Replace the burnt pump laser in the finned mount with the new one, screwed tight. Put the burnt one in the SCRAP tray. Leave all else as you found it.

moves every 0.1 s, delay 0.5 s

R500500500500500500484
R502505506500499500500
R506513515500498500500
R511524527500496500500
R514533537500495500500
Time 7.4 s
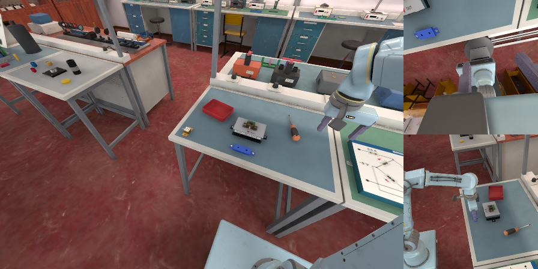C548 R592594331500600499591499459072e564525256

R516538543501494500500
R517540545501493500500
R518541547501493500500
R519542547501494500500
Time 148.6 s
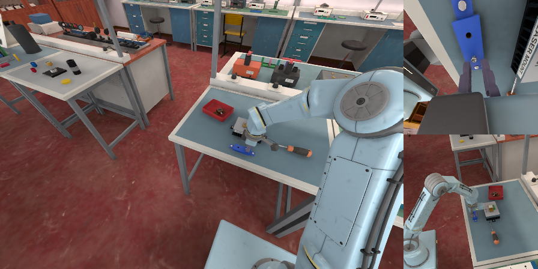C549 R552652353500600500542500591017e569544296

R499500500500500501489
hold
R500500500500500500500
hold
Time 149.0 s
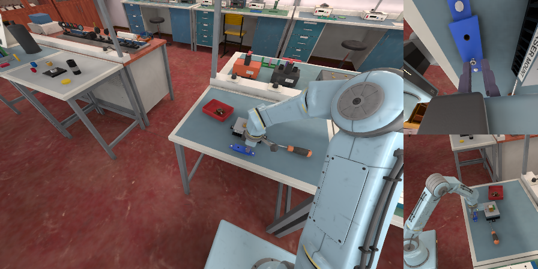C548 R552652353500600500542500591017e569544297

hold
hold
hold
hold
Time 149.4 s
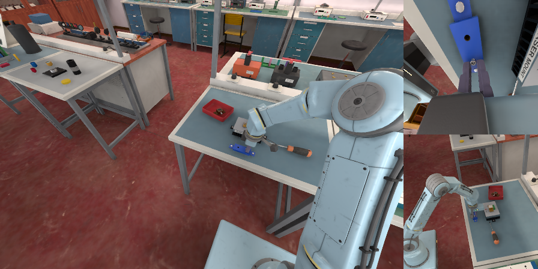C548 R552652353499600500542500591009e569544297

R500491500
R500481500
R500470499
R501466501
R503471506
R508482515
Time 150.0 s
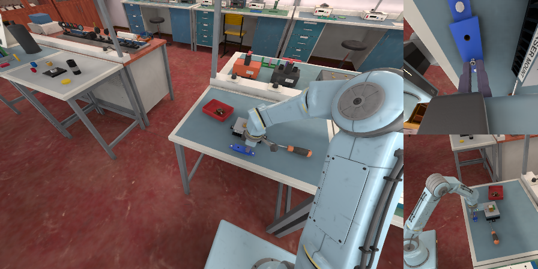C549 R552650353500600500542500591009e569543296

R515492530
R522498542
R524500545
R522500542
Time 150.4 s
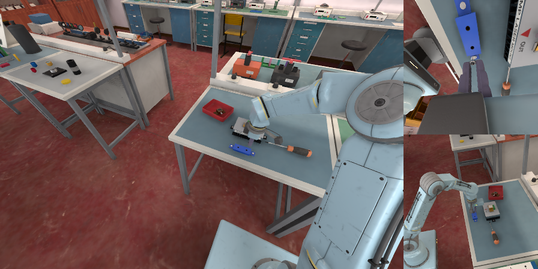C548 R553638354500600500542500591009e569539290

R516503533
R511507522
R506509511
R502510504
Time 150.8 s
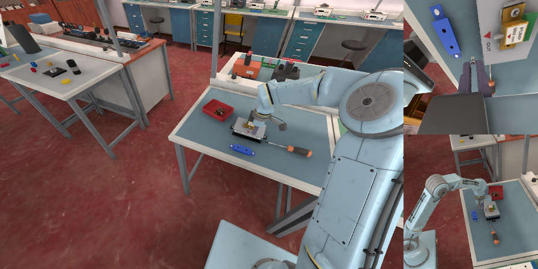C549 R561636370500600500542500591009e573546299

R500507501
hold
hold
hold
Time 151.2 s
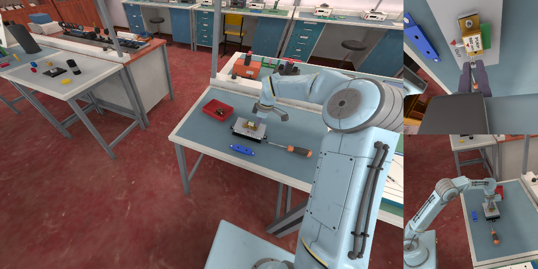C549 R566639381500600500542500591009e575554307

hold
hold
hold
R500501500
R499502500
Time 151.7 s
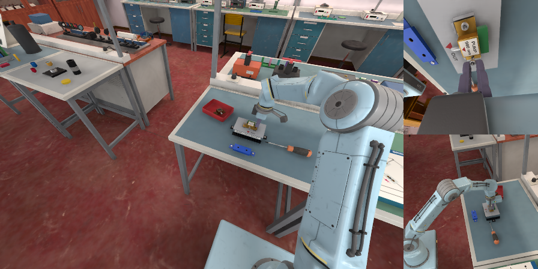C548 R566640381500600500542500591009e575554307

R499504500
R500504500
R500504500
R500504500
R500505500
R500505500
R500504500
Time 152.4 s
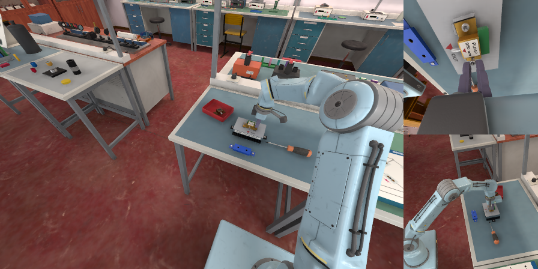C549 R566641381500600500542500591009e575555308

R500504500
R500503500
R500500500
hold
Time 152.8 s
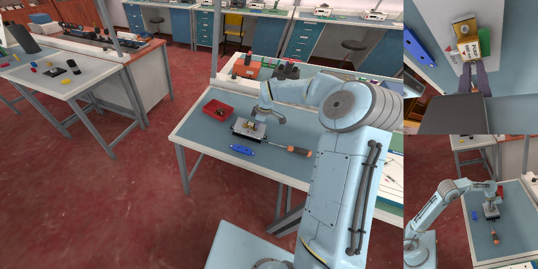C548 R566643381500600500542500591009e575555308

hold
hold
hold
hold
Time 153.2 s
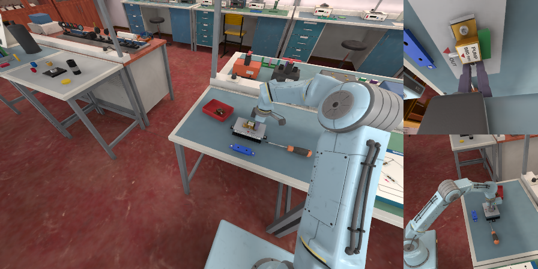C548 R566644381500600500542500591009e575556309

R500500500500500500505
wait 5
R499493500500500500540
R499486499500500500540
R502482497500500500539
R507483494
R517489487
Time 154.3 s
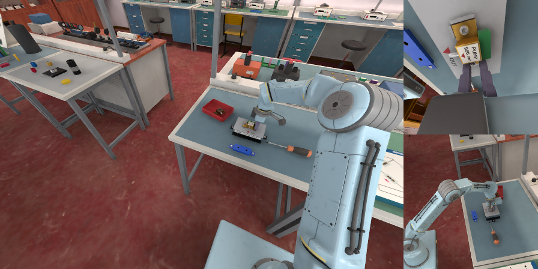C548 R566644381500600500542500591014e575556309

R527496478
R538499470
R544500466
R546500464
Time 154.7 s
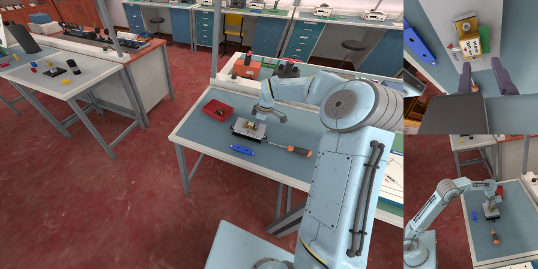C549 R567638380500600500542500591048e575553305

R546500464
R545500464
R543501466
R538500471
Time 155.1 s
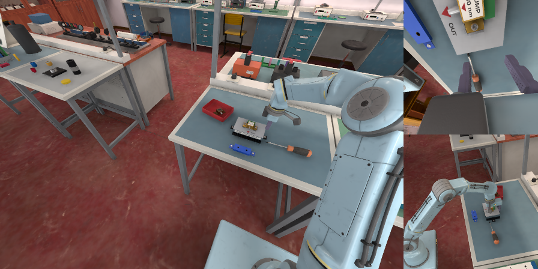C548 R580636370500600500542500591056e582546296

R530501477
R520507485
R513513490
R505513496
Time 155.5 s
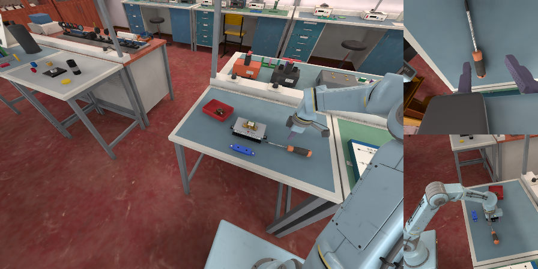C549 R600636354500600500542500591056e590542284

R502510499
R500506500
hold
hold
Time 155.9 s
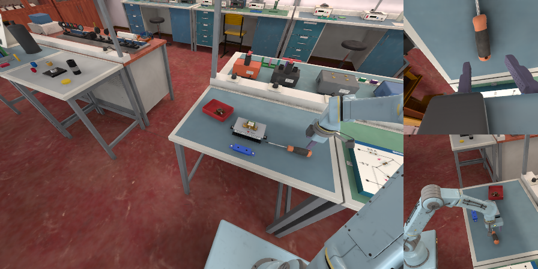C549 R612639345499600500542501591056e594541280

hold
hold
hold
hold
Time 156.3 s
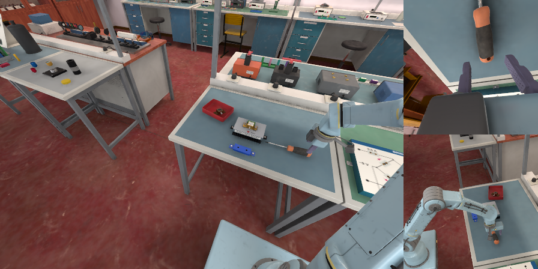C548 R613642344500600500542500591056e595542281

R502508503501499500494
R504517506501498500500
R504523506
R502523504
R501521502
R501517502
R502510503
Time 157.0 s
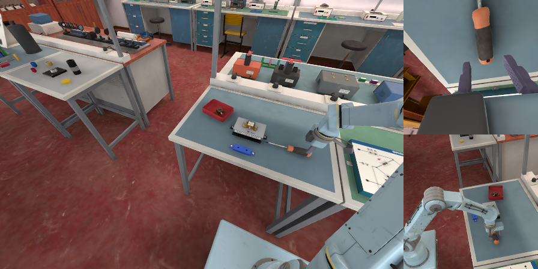C549 R614647346500600500540500592050e596544283

R502504505
hold
hold
hold
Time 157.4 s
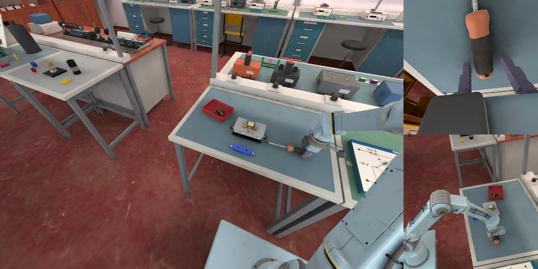C548 R614655347500600500540500592050e599549287

R501500500500499500475
hold
R500500500
hold
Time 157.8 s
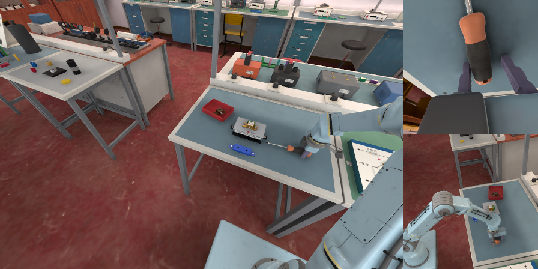C548 R615656348500600500540500592050e600550289

hold
hold
hold
R500500500500500500490
hold
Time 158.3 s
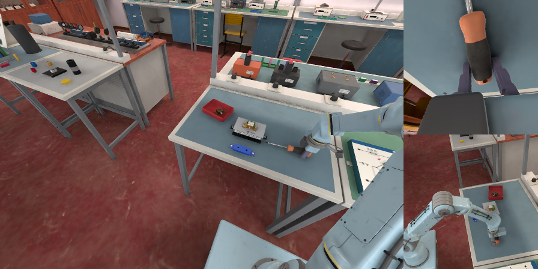C548 R615656348500600500539500592032e600550288

hold
hold
hold
R500490503499501497500
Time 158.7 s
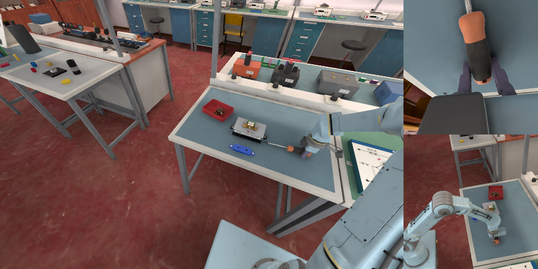C548 R615656348500600500539500592031e600550289

R499480507497501494500
R497474515495501490500
R497475520493501486500
R497480518494501487500
R499487511497500492500
R500494505499500496500
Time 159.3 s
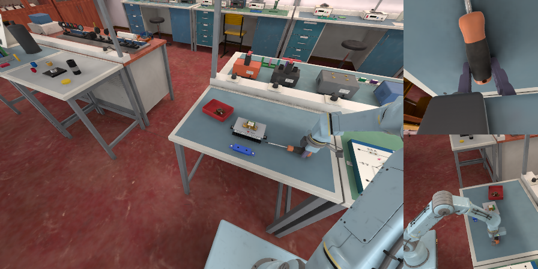C548 R615653349503600499540500592031e596548289

hold
hold
hold
R499500501
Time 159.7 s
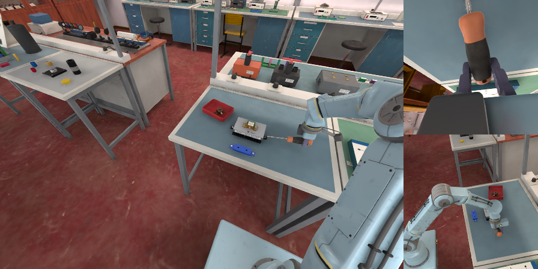C549 R614643356520598491542500591031e587548295

R497500502
R496500502
R496500502
R500500500
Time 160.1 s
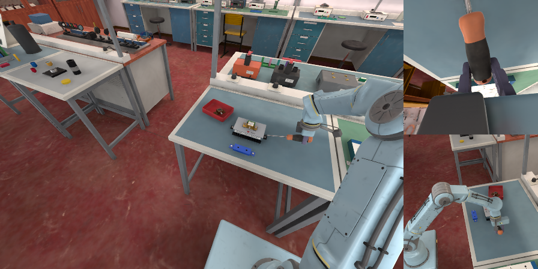C548 R614642357522597491541499591031e586548295

hold
hold
hold
hold
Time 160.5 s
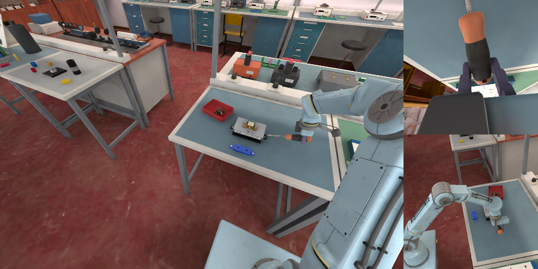C548 R613642358523597490542499591031e586548296

hold
R499496501500500501500
R497491501
R494486502501500502500
R490481504502500503500
R486477506502500505500
R483473508502499506500
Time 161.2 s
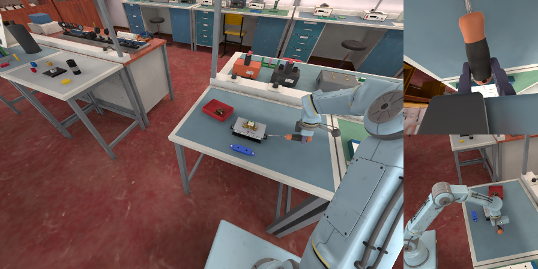C548 R613642357522597490541500591031e586548295

R479472510503499506500
R476473511503500506500
R475475512503500505500
R473478513502500505500
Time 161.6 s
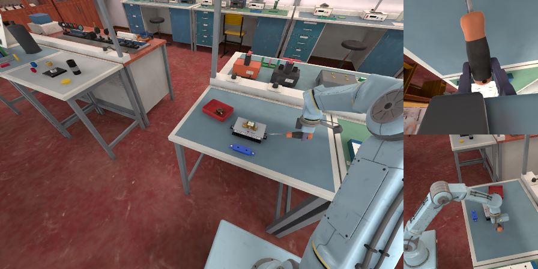C548 R610636358521597491542500591032e584545293

R470480513502500506500
R470483513502499506500
R469486514503499506500
R471490513503500506500
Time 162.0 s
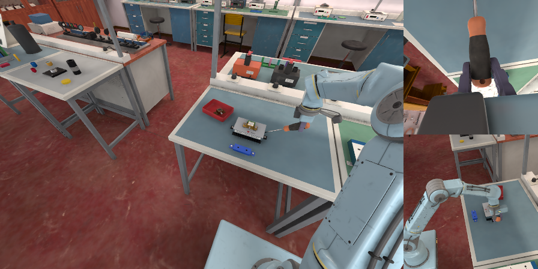C548 R600622363513599495542499591031e581542290

R473492512502500506500
R477494511502500505500
R482497509502499504500
R485499507502499504500
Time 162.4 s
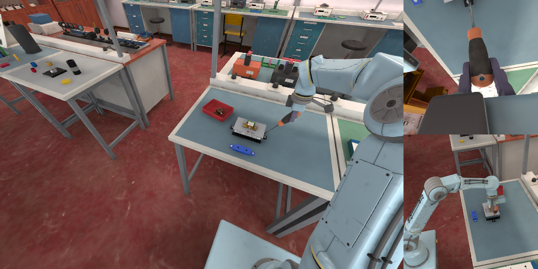C548 R589615368508600497541500591031e577542292

R490500504502500504500
R494500502
hold
hold
